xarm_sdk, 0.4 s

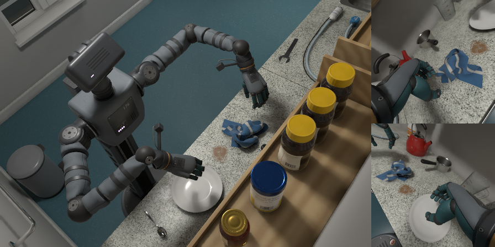R 411 20 1069, -14 26 -96, 88 48 0, 40, tips 15 19 124, 21 75 125, 4 74 125, -13 76 122, -28 77 109. L 420 398 1053, 1 0 -100, -91 42 -1, 45, tips 15 -17 125, 21 -77 125, 4 -77 125, -13 -77 122, -28 -80 109. Camera 867 -317 2136, -45 36 -82, 76 64 -14
right.set_servo_cartesian([410.8, 19.8, 1069.1, 179.9, -17.1, 118.6])
right.set_gripper_position(356)
right.move_thumb(14.8, 19.3, 124.0)
right.move_index(21.1, 74.6, 125.0)
right.move_middle(4.1, 74.4, 125.0)
right.move_ring(-12.8, 75.5, 121.8)
right.move_little(-27.5, 76.8, 109.4)
left.set_servo_cartesian([419.7, 398.5, 1052.9, -179.3, 0.1, -114.7])
left.set_gripper_position(401)
left.move_thumb(14.8, -16.7, 124.5)
left.move_index(20.9, -77.2, 125.4)
left.move_middle(3.7, -76.8, 125.2)
left.move_ring(-12.8, -77.3, 121.6)
left.move_little(-27.7, -79.5, 108.9)

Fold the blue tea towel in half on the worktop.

right.set_servo_cartesian([410.3, 19.6, 1069.4, 179.9, -17.1, 118.6])
right.set_gripper_position(357)
right.move_thumb(15.0, 19.4, 123.8)
right.move_index(21.1, 74.7, 125.0)
right.move_ring(-12.9, 75.4, 121.8)
right.move_little(-27.5, 77.0, 109.4)
left.set_servo_cartesian([395.4, 365.4, 1030.6, -179.4, 0.4, -99.5])
left.set_gripper_position(396)
left.move_thumb(14.7, -16.1, 124.3)
left.move_index(20.9, -76.2, 125.4)
left.move_middle(3.5, -76.6, 125.6)
left.move_ring(-12.7, -77.2, 121.8)
left.move_little(-27.8, -79.0, 109.0)
